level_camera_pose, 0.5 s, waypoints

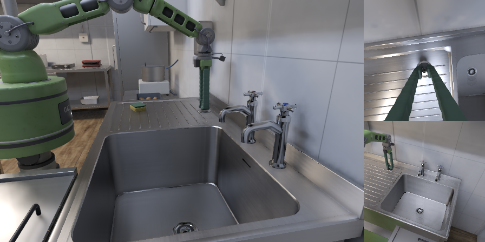R 107 279 1090, 1 100 0, 19 0 -98, 18. Camera 1237, 0 31 95, 100 1 0
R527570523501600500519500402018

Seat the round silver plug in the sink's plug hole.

R519562497500600500519500402000
